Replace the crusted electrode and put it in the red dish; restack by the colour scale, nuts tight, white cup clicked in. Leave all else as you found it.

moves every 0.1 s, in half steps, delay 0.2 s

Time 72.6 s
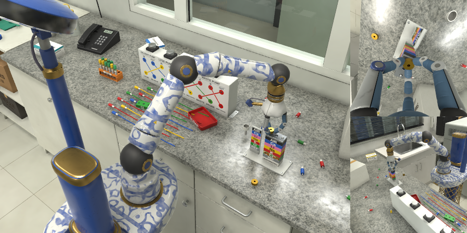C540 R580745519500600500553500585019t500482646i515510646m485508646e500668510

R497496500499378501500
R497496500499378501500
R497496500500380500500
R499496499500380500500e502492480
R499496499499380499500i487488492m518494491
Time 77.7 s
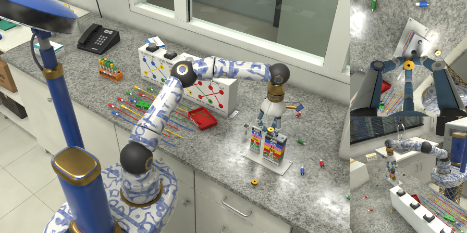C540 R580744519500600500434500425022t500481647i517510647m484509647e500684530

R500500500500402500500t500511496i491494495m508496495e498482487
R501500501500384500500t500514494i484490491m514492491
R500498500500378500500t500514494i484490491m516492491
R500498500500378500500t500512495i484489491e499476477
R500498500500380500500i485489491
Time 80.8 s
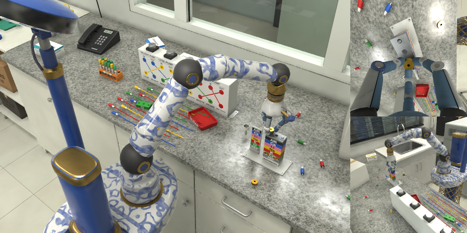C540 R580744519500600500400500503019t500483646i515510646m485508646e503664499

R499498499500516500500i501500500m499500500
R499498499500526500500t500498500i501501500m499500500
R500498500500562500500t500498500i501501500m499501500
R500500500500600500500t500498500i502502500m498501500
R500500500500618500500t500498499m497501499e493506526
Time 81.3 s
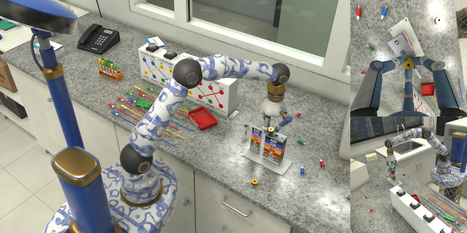C540 R580744519500600500404500529024t500480647i517511647m483510647e503664500

R500500500500620500500t500498500
R499500501500620500500i502500500m498501500
R500500500500620500500
R500500500501620499500e494510527
R500500500501620499500
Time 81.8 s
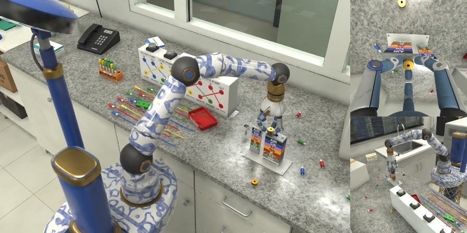C540 R580744519500600499483500599029t500477647i519512647m480511646e501666506

R500500500501620501500
R500500500501622501500
R500500500500620500500e494516530
R497500500500620500500
R500500500501620499500
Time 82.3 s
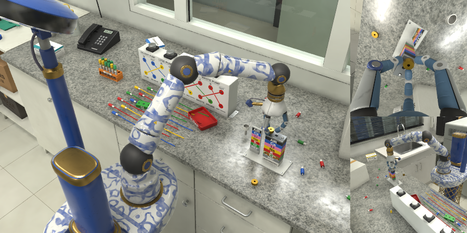C540 R580744519500600500581500558030t500477647i520512647m480511646e500669513

R501500499501620499500
R500500500501620501500e498522528
R499500501501620501500
R500500500500620500500
R499500499500620500500
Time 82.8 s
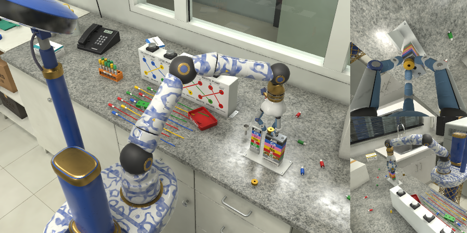C540 R580744520500600500588500453030t500477647i520512647m480511646e499674520

R500500500500620500500e500526527
R500500500500620500500
R500500500500620500500
R500500497501622499500e501526523
R500500500501620499500
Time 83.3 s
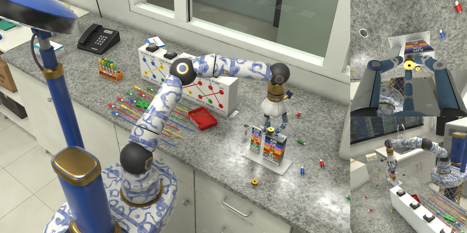C540 R580744519500600500496500400030t500477647i520512647m480511646e499680526

R499500501500612500500
R500500500500570500500
R500500500500528500500
hold
hold
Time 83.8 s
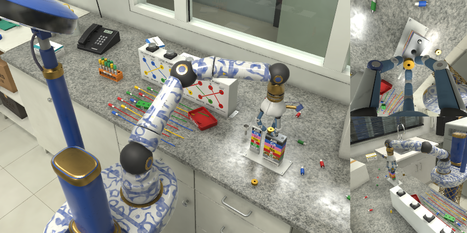C540 R580744519500600500428500431030t500477647i520512647m480511646e499685530

R500500500500496500500t500503500i497498500m502499501
R500500500500494500500t500505500i495497500m504498501
R500500500500492500500t500505500m504498500
R500500500500490500500t500505500i498498500m505497500
R500500500500486500500t500500499i500499499m505497499
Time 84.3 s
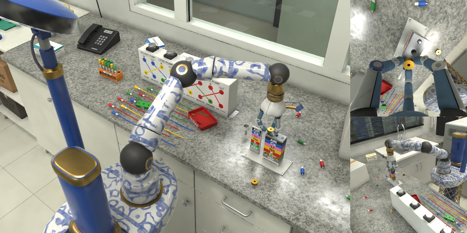C540 R580744519500600500430500428023t500481647i517511647m483510647e499684530

R500500500500474500500t500502499i498498499m501499499e503500500
R500500500500438500500t500507497i491494496m507496496
R500498500500400500500t500511496i487492494m512494494
R499498499500382500500t500511496i486491493m513494494
R499498499500380500500t500511495i485490492m515493492e499478480
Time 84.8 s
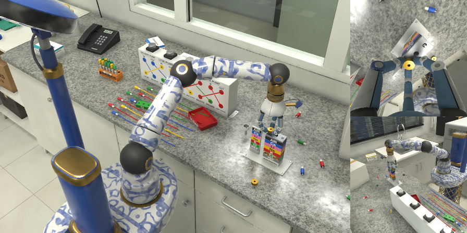C540 R580744519500600500470500405020t500483646i516510647m485508646e499682528

R500498500500380500500t500512494i484489491m516493491
R500498500497380500500t500513494i483488490m517493491
R500496500499380499500
R500496500500380500500e502480477
R500498500500380500500
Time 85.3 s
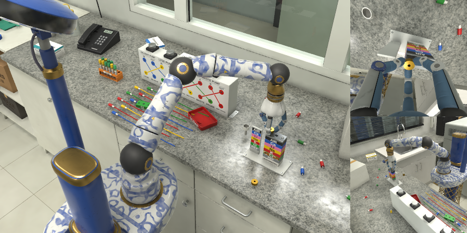C540 R580744519500600500572500431018t500483646i515510647m485508646e499675522

R500498500500380500500
R500496500500380500500
R501498501499378501500
R499498501499378501500e503488479
R499496501500380500500i485487490m518493490
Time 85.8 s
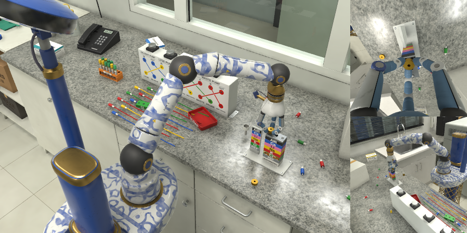C540 R580744519500600500594500534018t500483646i515510647m485508646e500670514

R499498501500380500500
R499496501500380500500
R499496501500380500500
R499496501500380500500e502490480
R499496501499380499500
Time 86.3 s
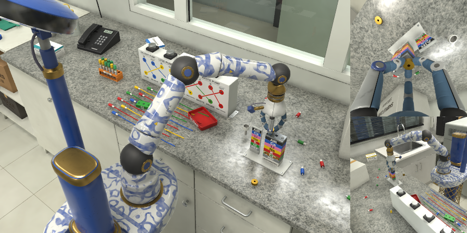C540 R580744519500600500511500599018t500483647i515509647m485508646e501667507

R497496500499380499500
R497494500500380500500
R499494499499380501500
R499494499500380500500
R500496500500388500500i483490491m516493492e504496484
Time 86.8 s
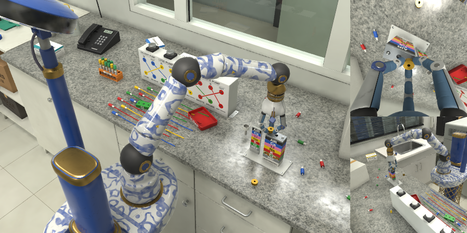C540 R580744519500600500416500554018t500483647i516509647m486508646e502665501

R500498500500430500500
R499500501500474500500
hold
hold
R500490500
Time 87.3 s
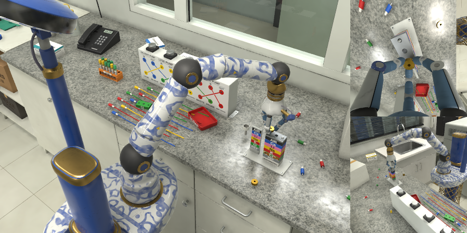C540 R580743519500600500400500503019t500483647i517509647m486509646e503664499

R499478499
R496468496500502500500i482491490
R490468491500504500500
R475482480500508500500
R459502465500510500500
